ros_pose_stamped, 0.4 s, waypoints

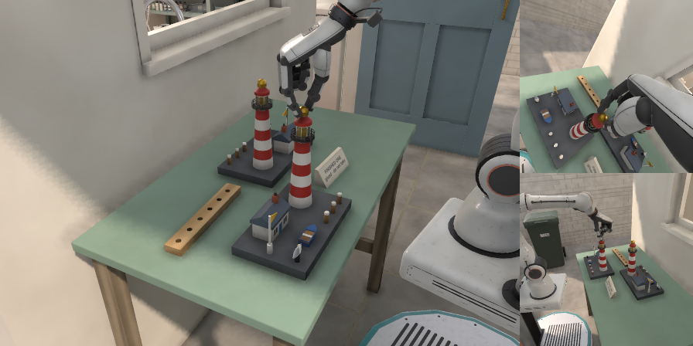R 466 180 288, -2 0 -100, 74 68 -2, 0, tips 6 53 176, 37 81 178, 9 63 99, -14 59 88, -31 58 79. Base. Camera -68 939 666, 57 -64 -51, -76 -65 -2
pose: {position: {x: 0.4656, y: 0.1797, z: 0.2877}, orientation: {x: -0.401, y: -0.916, z: 0.005, w: 0.009}}
gripper: {position: 0.0000}
thumb: {thumb_x: 0.0063, thumb_y: 0.0532, thumb_z: 0.1760}
index: {index_x: 0.0367, index_y: 0.0809, index_z: 0.1782}
middle: {middle_x: 0.0093, middle_y: 0.0633, middle_z: 0.0989}
ring: {ring_x: -0.0142, ring_y: 0.0588, ring_z: 0.0882}
little: {little_x: -0.0311, little_y: 0.0584, little_z: 0.0795}
base: {forward: 0.0000, left: 0.0000, turn_left: 0.000}

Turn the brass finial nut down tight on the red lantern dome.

pose: {position: {x: 0.4659, y: 0.1793, z: 0.2871}, orientation: {x: -0.402, y: -0.916, z: 0.006, w: 0.009}}
thumb: {thumb_x: 0.0187, thumb_y: 0.0546, thumb_z: 0.1746}
index: {index_x: 0.0283, index_y: 0.0780, index_z: 0.1758}
middle: {middle_x: 0.0092, middle_y: 0.0632, middle_z: 0.0989}
ring: {ring_x: -0.0143, ring_y: 0.0588, ring_z: 0.0885}
little: {little_x: -0.0305, little_y: 0.0585, little_z: 0.0790}
base: {forward: 0.0000, left: -0.0001, turn_left: 0.000}
